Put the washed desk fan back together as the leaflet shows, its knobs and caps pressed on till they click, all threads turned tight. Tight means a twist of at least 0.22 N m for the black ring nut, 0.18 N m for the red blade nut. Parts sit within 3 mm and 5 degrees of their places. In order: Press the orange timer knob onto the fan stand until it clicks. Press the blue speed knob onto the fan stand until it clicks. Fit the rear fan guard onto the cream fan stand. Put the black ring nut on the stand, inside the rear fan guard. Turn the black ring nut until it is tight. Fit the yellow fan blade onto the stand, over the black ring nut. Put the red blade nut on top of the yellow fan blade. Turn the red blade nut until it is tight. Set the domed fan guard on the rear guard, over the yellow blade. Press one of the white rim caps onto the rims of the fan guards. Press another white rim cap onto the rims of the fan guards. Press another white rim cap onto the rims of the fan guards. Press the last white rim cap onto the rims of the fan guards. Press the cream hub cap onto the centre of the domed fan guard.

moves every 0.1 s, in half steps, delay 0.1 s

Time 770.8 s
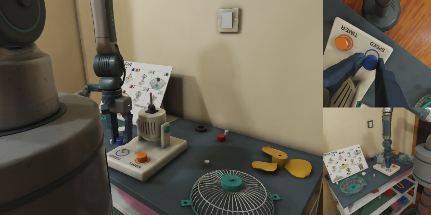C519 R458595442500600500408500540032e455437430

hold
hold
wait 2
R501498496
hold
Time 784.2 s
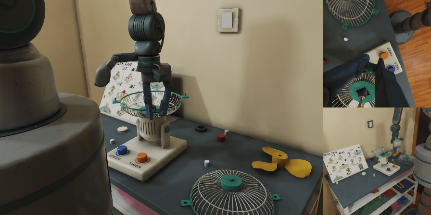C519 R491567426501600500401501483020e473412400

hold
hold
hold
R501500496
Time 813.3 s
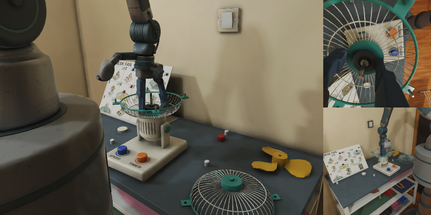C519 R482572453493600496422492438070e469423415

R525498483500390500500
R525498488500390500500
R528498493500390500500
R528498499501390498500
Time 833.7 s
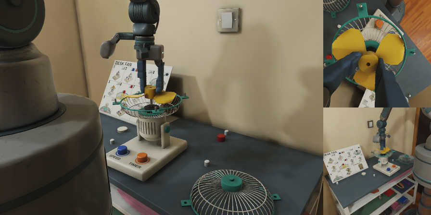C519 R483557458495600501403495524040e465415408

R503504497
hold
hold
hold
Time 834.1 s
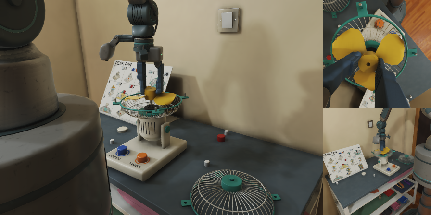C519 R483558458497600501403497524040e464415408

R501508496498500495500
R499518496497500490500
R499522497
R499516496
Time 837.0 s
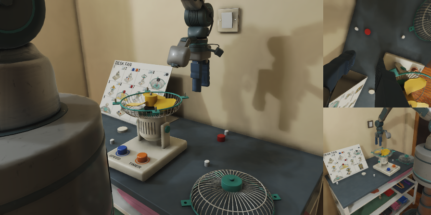C519 R535565472499600500457500410052e493441415

R571594502503430497500
R562600498503436497500
R553606495503444497500
R543606492501452498500
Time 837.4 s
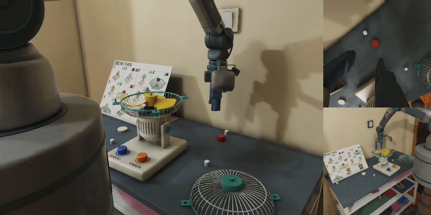C519 R550586472498600501506501400052e503463418

R526594492501470498500
R510574495503486497500
R501540498503494497500
hold
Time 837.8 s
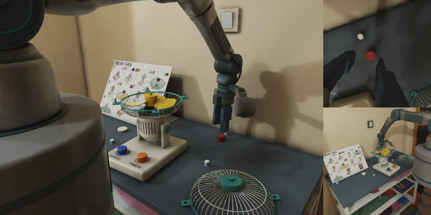C519 R556605471499600501527501404052e507478418

hold
hold
hold
R499498497
R500500500500500500494
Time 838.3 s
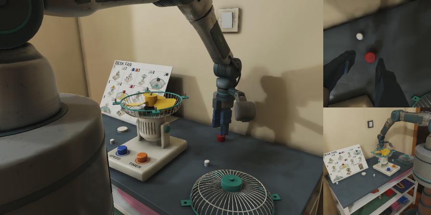C519 R555605471499600501527501404052e507477419

R501504503
R503512503
R502524501
R499530497
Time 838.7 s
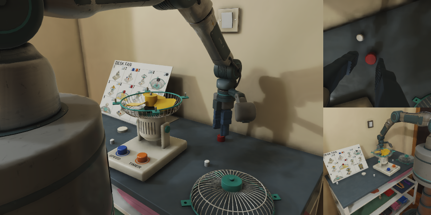C519 R556608472499600501527501404046e507482419

R497528497
R499518497
R499506497
R499500497
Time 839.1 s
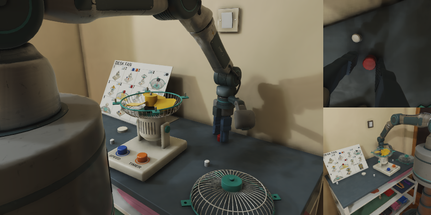C519 R556613472499600501527501404046e507486419

hold
hold
R499496497500500500460
R499496497500500500460
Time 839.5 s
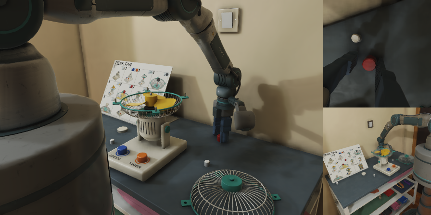C519 R556614472499600501527501404046e507486419

R499496497500500500460
R499496497500500500469
hold
hold
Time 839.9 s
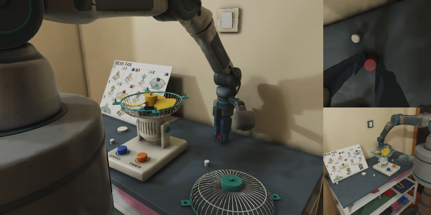C519 R556613472499600501527501404030e507486419

R499482497
R497452497
R491420497500498500500
R478396497500492500500
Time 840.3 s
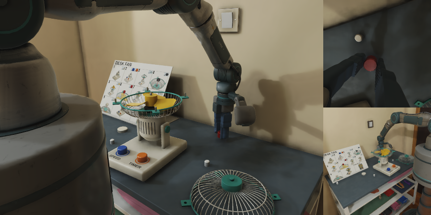C519 R555604472500600501527501404030e506477419

R464386494500488500500
R454386492500484500500
R448390491497480501500
R442392490497478501500
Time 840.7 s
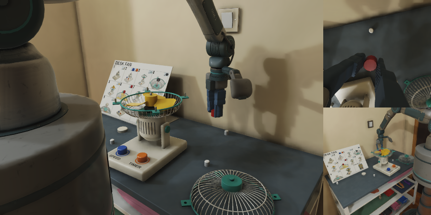C519 R546580471500600502538501408030e499453416

R432396487499476502500
R425402485499474502500
R418412480499472502500
R409424477497472501500
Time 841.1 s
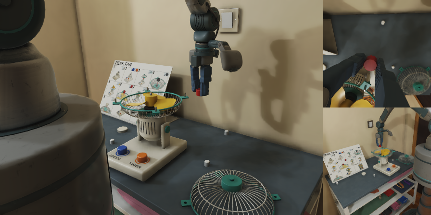C519 R531560468500600502555501417030e487431411

R398440471497472501500
R392456465499472502500
R391474460499476504500
R390490458499480502500
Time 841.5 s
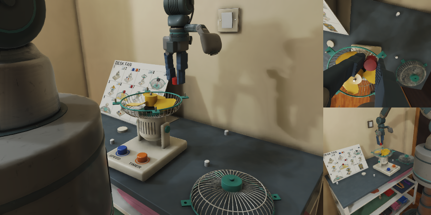C519 R508550461500600501571501429030e474417405

R406502461499484502500
R432508470499490502500
R460508480499494502500
R481504489
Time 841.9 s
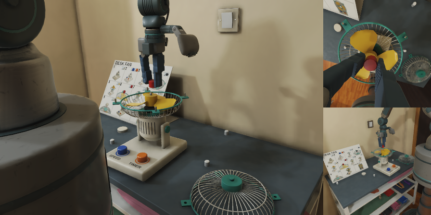C519 R492552455499600501576501436030e466412403

R493500495
hold
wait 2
R498504495
R498510495499500497500
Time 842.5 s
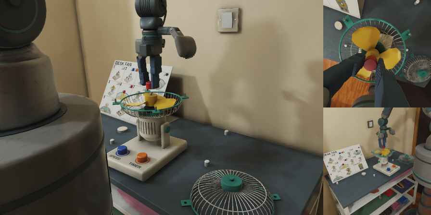C519 R491552455499600501577501436030e466412404

R499514496
R499514497
R499512497
R499510496500508500500
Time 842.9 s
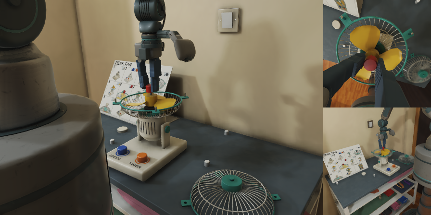C519 R491556455500600500577500436030e467414406

R494506492500546500500
R489500490500586500500
R487500489500606500500
R484500492500610500500
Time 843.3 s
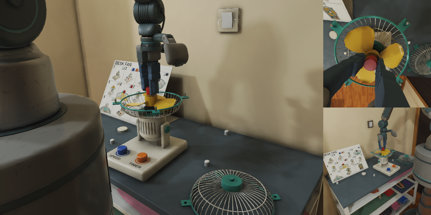C519 R490557454500600500542500409030e466414406

R485500495499610502500
R484500499499610502500
R485500501499610502500
R486500504499610502500
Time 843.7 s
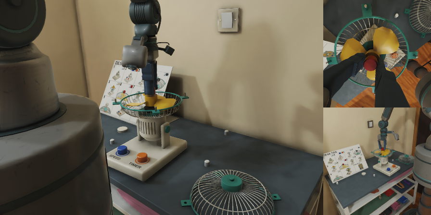C519 R487557454500600500461500408030e465414406

R487500506499610502500
R490500509500610500500
R494500511500610500500
R496500511502610501500
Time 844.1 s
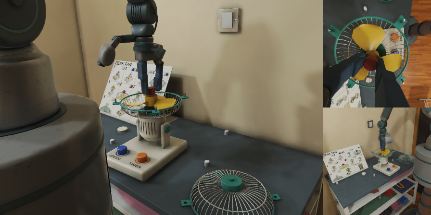C519 R485557456500600499405500467030e463414407

R501500511502610501500
R502500511502610501500
R505500510503610499500
R507500509501610498500
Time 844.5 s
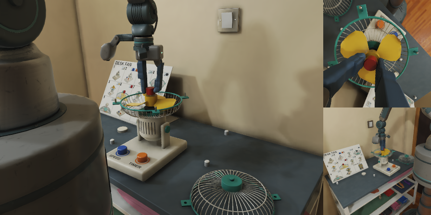C519 R485557459500600500412500548030e464415409

R511500506501610498500
R513500505501610498500
R515500501501610498500
R516500497499610497500
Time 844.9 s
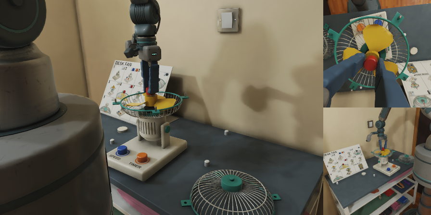C519 R487557461499600500476499597030e465416409

R515500494499610497500
R514500490499610497500
R513500488499610497500
R512500485497610497500
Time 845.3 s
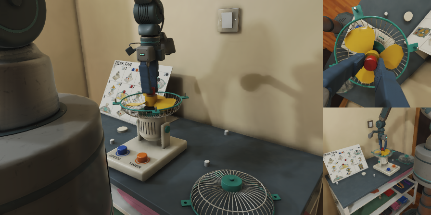C519 R490557461500600501556499583030e467416408

R508500484496610499500
R507500481498610499500
R502500482498610499500
R500500481498604499500
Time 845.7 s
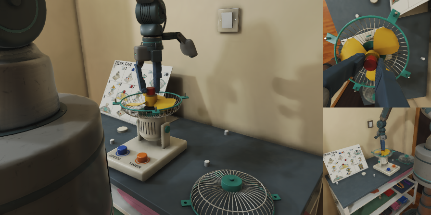C519 R492557458500600501599500514030e467416407

R498500487498564499500
R499500491497522501500
hold
hold
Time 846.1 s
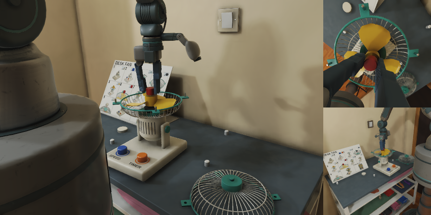C519 R492557457500600500597500475030e467415407

R499500496500500500516
hold
hold
hold
R499498497500498500500
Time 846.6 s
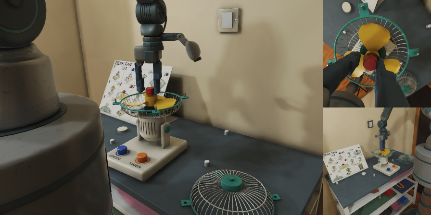C519 R492558456500600500597500475046e468416407

R503496499500488500500
R506494500500472500500
R505494504500450500500
R501496509500430500500
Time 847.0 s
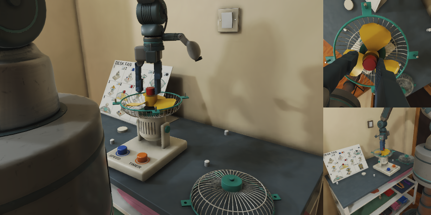C519 R493557457500600500600500490046e468416407

R498498512500410500500
R494498513502398501500
R489496513501394503500
R488496511502392501500
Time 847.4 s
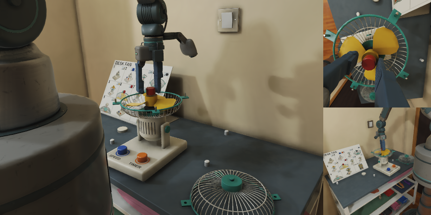C519 R492557460500600500582500557046e467417409

R487498508502392501500
R483498505500392500500
R480496502500392500500
R480496497501394503500
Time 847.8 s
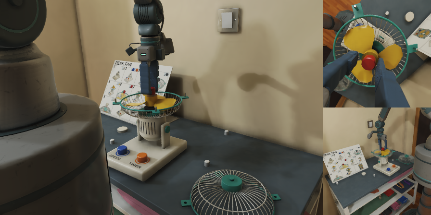C519 R489557462501600499514500599046e465417410

R482498492501394503500
R483498488499392502500
R484496486500392500500
R486496485500392500500
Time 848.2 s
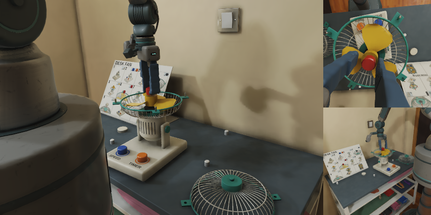C519 R485557461501600500437501578046e463416409

R491498482499392502500
R495498479499394502500
R497498478499394502500
R502498477500392500500
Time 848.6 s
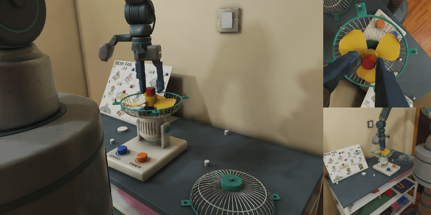C519 R483557458501600500400501507046e462414408

R505496480500392500500
R507496481500392500500
R510498482500392500500
R514498484500392500500
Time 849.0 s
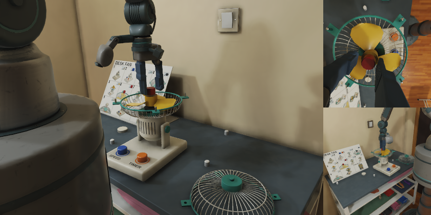C519 R484557454500600501427501432046e464413406

R517498489500394500500
R517498493500394500500
R518498496500392500500
R518498498500394500500
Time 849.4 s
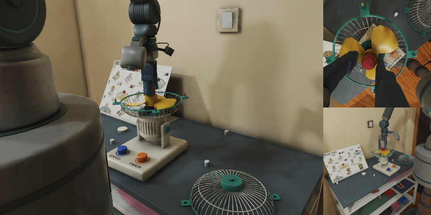C519 R488557452499600501500501400046e466413405

R514498503500404500500
R511496506500420500500
R504496506502442501500
R501496504503462499500
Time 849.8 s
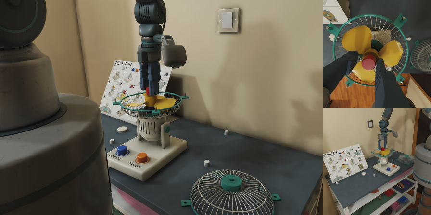C519 R491557454499600500563501422046e468414406

R500498500501482498500
hold
R499498497
hold
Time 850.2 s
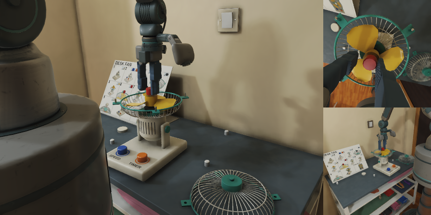C519 R491557454499600500572501430046e467415406

R499496497500500500460
R499496497500500500460
R499498496502500501460
R499498496502500501469
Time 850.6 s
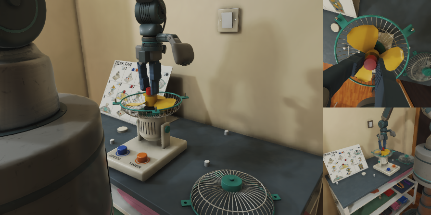C519 R491557455499600501572501430030e467415406

R499498496500508500500
R494498492500546500500
R488498492500586500500
R486498493500604500500
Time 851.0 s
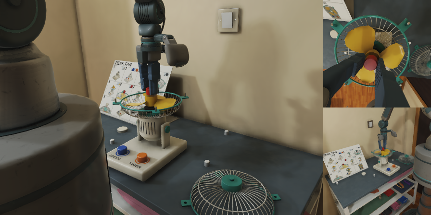C519 R490557454500600501544501410030e467414406

R485498495500608500500
R484498497500608500500
R485498499502608501500
R487498502501608503500
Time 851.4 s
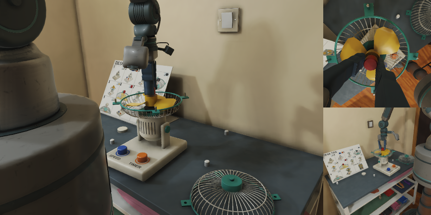C519 R487557454501600501464501407030e465413406

R488498504502608501500
R489498507502608501500
R491498507502608501500
R494498511502608501500
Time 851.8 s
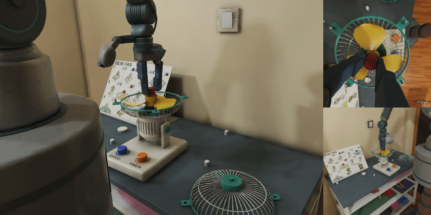C519 R485557456501600500407501463030e463414407

R497498509502608501500
R501498511501608498500
R503498510501608498500
R506498508501606498500
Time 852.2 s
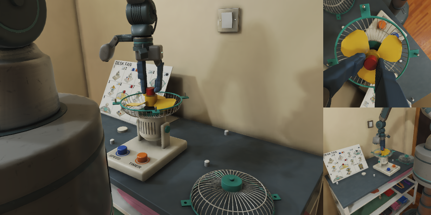C519 R485557459500600499410501543030e463415409

R508498507501606498500
R509498505501608498500
R511498504499608497500
R513498500499608497500
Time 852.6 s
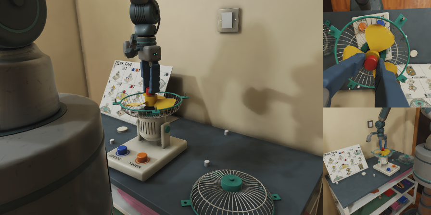C519 R487557461499600499470500595030e465417409

R511498498499608497500
R513498494497608497500
R511498491497608497500
R510498489496608499500
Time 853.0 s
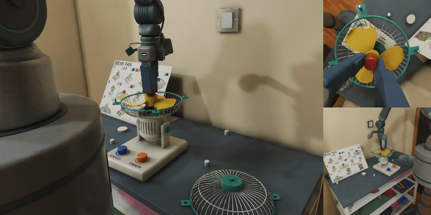C519 R490557461499600500549500587030e466417409

R508498488498608499500
R505498485498608499500
R503498484498608499500
R501498484497606501500
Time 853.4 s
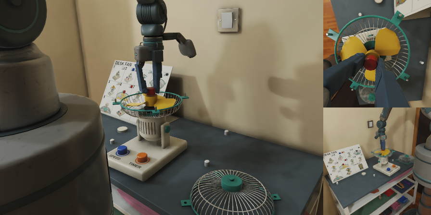C519 R492557458499600501597501523030e468416408

R499498485497600501500
R498498489497562501500
R498498495497522501500
hold
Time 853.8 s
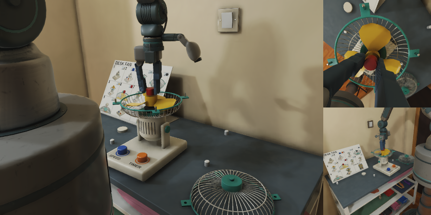C519 R492557456499600500597501475030e468416407

R499498497
R499498497500498500516
hold
hold
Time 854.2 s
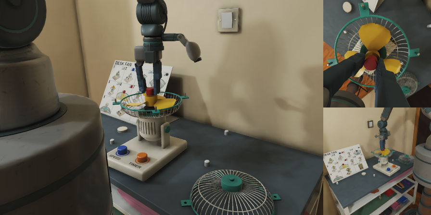C519 R492557456499600500597501475046e468416407

hold
R499498497
R503498499500488500500
R506498500500472500500
R506498502502450501500
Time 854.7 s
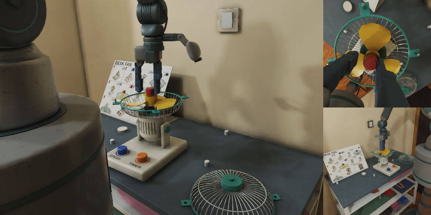C519 R492558457499600500598501482046e468416407

R504498508501430503500
R498496512500410500500
R495496515500398500500
R489496513502394501500
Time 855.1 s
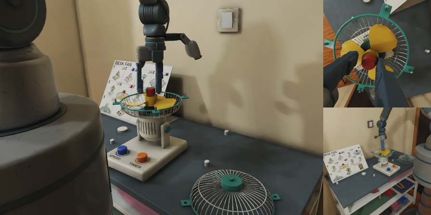C519 R493558459499600499592501539046e468417409

R488498511502392501500
R487498508502392501500
R483498505501392503500
R481498500501392503500
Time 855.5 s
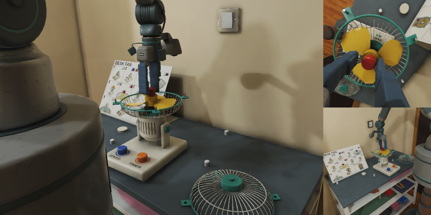C519 R490558462500600499534501594046e466418410

R480496497500394500500
R481496493500394500500
R482496492501392503500
R486498487501392503500
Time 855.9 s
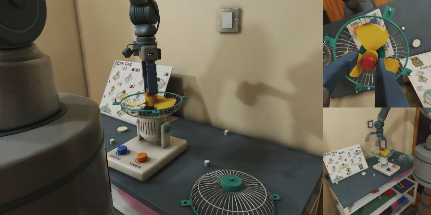C519 R486558462501600499454502589046e463417410

R489498483502394501500
R489498482500394500500
R492496480499392502500
R496496480499392502500
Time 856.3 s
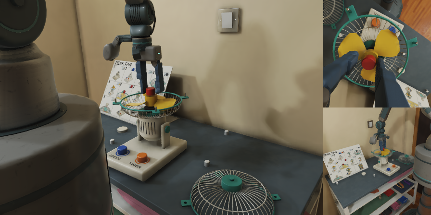C519 R483558459502600500404502527046e462415408

R502498477500392500500
R505498479500392500500
R507498479499392502500
R510496482500392500500
